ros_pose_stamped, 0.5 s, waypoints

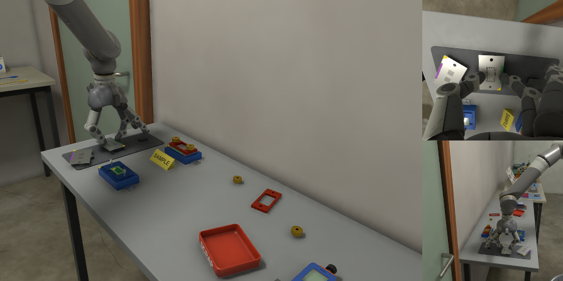R 499 492 40, 0 0 -100, 94 34 0, 29, tips 0 -28 175, 30 112 167, 0 24 178, -30 113 167. Camera 375 -474 457, 41 82 -41, 90 -43 4
pose: {position: {x: 0.4990, y: 0.4918, z: 0.0397}, orientation: {x: 0.572, y: 0.820, z: 0.000, w: 0.000}}
gripper: {position: 0.0286}
thumb: {thumb_x: 0.0000, thumb_y: -0.0277, thumb_z: 0.1753}
index: {index_x: 0.0303, index_y: 0.1119, index_z: 0.1670}
middle: {middle_x: 0.0000, middle_y: 0.0242, middle_z: 0.1781}
ring: {ring_x: -0.0303, ring_y: 0.1127, ring_z: 0.1667}

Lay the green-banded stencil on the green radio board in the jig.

pose: {position: {x: 0.4992, y: 0.4913, z: 0.0696}, orientation: {x: 0.572, y: 0.820, z: 0.002, w: 0.000}}
gripper: {position: 0.0139}
thumb: {thumb_x: 0.0000, thumb_y: -0.0239, thumb_z: 0.1743}
index: {index_x: 0.0303, index_y: 0.0977, index_z: 0.1757}
middle: {middle_x: 0.0000, middle_y: 0.0159, middle_z: 0.1755}
ring: {ring_x: -0.0303, ring_y: 0.1001, ring_z: 0.1740}
